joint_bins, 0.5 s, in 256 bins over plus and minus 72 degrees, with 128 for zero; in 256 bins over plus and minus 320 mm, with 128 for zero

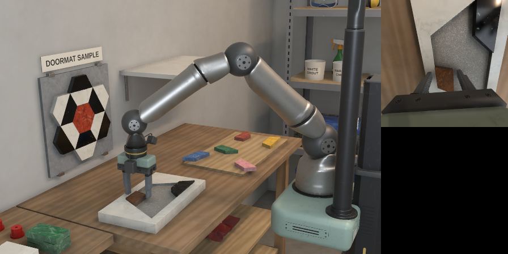R joints -41 39 -5 86 4 55 121, 505 352 893, 0 0 -100, -100 -6 0, 62. Torso joints 470. Camera -307 1464 1490, 47 -84 -28, -88 -48 -2

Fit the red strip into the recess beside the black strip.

132 119 127 136 128 129 123 145 128
